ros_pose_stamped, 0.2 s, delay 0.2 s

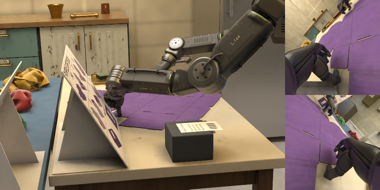R 608 -188 10, 8 19 -98, 41 89 21, 28, tips 13 11 91, 13 68 91, 5 36 63, -9 34 55, -18 32 50. L 613 188 10, 12 -17 -98, -56 80 -21, 29, tips 13 -11 91, 13 -67 91, 5 -37 63, -8 -33 55, -18 -33 50. Base. Camera -104 1609 497, 39 -89 -26, -92 -39 -3
right_pose: {position: {x: 0.6081, y: -0.1876, z: 0.0101}, orientation: {x: 0.215, y: 0.971, z: 0.102, w: 0.020}}
right_gripper: {position: 0.0283}
right_thumb: {thumb_x: 0.0131, thumb_y: 0.0112, thumb_z: 0.0907}
right_index: {index_x: 0.0131, index_y: 0.0679, index_z: 0.0911}
right_middle: {middle_x: 0.0049, middle_y: 0.0362, middle_z: 0.0628}
right_ring: {ring_x: -0.0085, ring_y: 0.0339, ring_z: 0.0551}
right_little: {little_x: -0.0179, little_y: 0.0323, little_z: 0.0498}
left_pose: {position: {x: 0.6134, y: 0.1879, z: 0.0104}, orientation: {x: -0.298, y: 0.949, z: -0.100, w: 0.031}}
left_gripper: {position: 0.0289}
left_thumb: {thumb_x: 0.0132, thumb_y: -0.0107, thumb_z: 0.0905}
left_index: {index_x: 0.0130, index_y: -0.0675, index_z: 0.0914}
left_middle: {middle_x: 0.0050, middle_y: -0.0371, middle_z: 0.0625}
left_ring: {ring_x: -0.0081, ring_y: -0.0335, ring_z: 0.0552}
left_little: {little_x: -0.0180, little_y: -0.0328, little_z: 0.0505}
base: {forward: 0.0000, left: 0.0000, turn_left: 0.000}

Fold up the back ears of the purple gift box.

right_pose: {position: {x: 0.6090, y: -0.1875, z: 0.0022}, orientation: {x: 0.215, y: 0.971, z: 0.103, w: 0.024}}
right_gripper: {position: 0.0285}
right_thumb: {thumb_x: 0.0131, thumb_y: 0.0110, thumb_z: 0.0901}
right_index: {index_x: 0.0131, index_y: 0.0680, index_z: 0.0910}
right_middle: {middle_x: 0.0049, middle_y: 0.0362, middle_z: 0.0626}
right_ring: {ring_x: -0.0085, ring_y: 0.0339, ring_z: 0.0548}
right_little: {little_x: -0.0177, little_y: 0.0323, little_z: 0.0498}
left_pose: {position: {x: 0.6136, y: 0.1880, z: 0.0034}, orientation: {x: -0.298, y: 0.949, z: -0.100, w: 0.031}}
left_thumb: {thumb_x: 0.0131, thumb_y: -0.0107, thumb_z: 0.0904}
left_index: {index_x: 0.0131, index_y: -0.0674, index_z: 0.0910}
left_ring: {ring_x: -0.0081, ring_y: -0.0336, ring_z: 0.0551}
left_little: {little_x: -0.0178, little_y: -0.0328, little_z: 0.0506}
base: {forward: -0.0001, left: 0.0000, turn_left: 0.000}
